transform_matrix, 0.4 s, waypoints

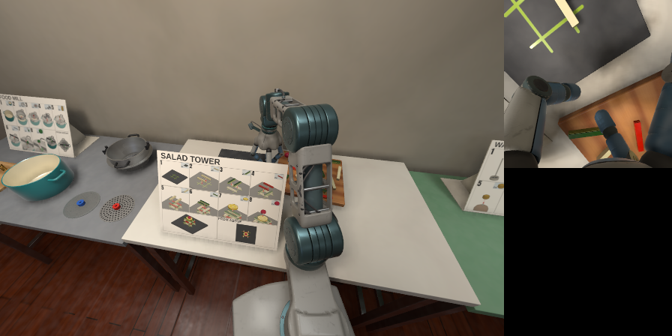R 638 16 86, 1 0 -100, -10 -99 0, 34, tips 0 -26 157, 124 0 138, 0 27 157, -124 0 138. Base. Camera 21 152 670, 70 -8 -71, -12 -99 0
matrix: 0.995 -0.104 0.010 0.638 -0.104 -0.995 0.004 0.016 0.009 -0.005 -1.000 0.086; gripper: 0.034; thumb: 0.000 -0.026 0.157; index: 0.124 0.000 0.138; middle: 0.000 0.027 0.157; ring: -0.124 0.000 0.138
base: 0.000 0.000 0.000

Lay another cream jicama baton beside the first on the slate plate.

matrix: 0.999 0.040 -0.001 0.582 0.040 -0.999 -0.002 -0.068 -0.001 0.002 -1.000 0.086; gripper: 0.022; thumb: 0.000 -0.021 0.155; index: 0.116 0.000 0.145; middle: 0.000 0.020 0.155; ring: -0.116 0.000 0.145
base: 0.000 0.000 -0.001
